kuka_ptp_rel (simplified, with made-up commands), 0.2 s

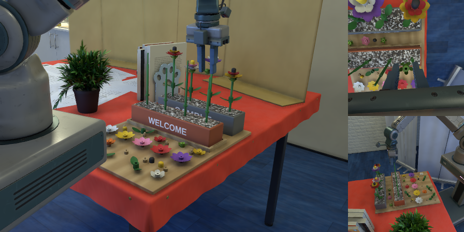R joints -122 -51 -119 96 -55 59 33, 592 -184 229, 10 -4 -99, -22 -98 2, 26. Torso joints 563. Base. Camera -351 -485 442, 86 37 -34, 40 -91 4

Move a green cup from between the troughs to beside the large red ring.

PTP_REL {A1 5.23, A2 4.03, A3 3.99, A4 9.95, A5 -0.14, A6 -3.15, A7 -2.31}
GRIP(23.7)
